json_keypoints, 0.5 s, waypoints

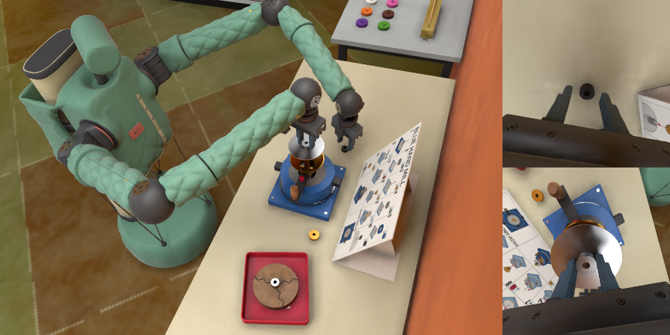R 826 7 255, 0 -1 -100, -97 25 0, 31. L 902 216 36, 0 0 -100, 87 -49 0, 44. Base. Camera 1124 -789 1288, -33 50 -80, 91 40 -12
{"right": {"points": [826.8, 7.4, 375.3, 851.0, 0.4, 255.2, 801.8, 13.1, 255.3]}, "left": {"points": [902.3, 215.6, 156.3, 930.1, 200.1, 36.2, 874.1, 231.6, 36.3]}, "base": [0.0, 0.0, 0.000]}

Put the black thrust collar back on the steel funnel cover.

{"right": {"points": [827.2, 4.6, 374.4, 836.5, 1.5, 254.4, 817.0, 6.5, 254.4]}, "left": {"points": [903.2, 212.7, 156.3, 931.1, 197.3, 36.2, 875.1, 228.7, 36.4]}}
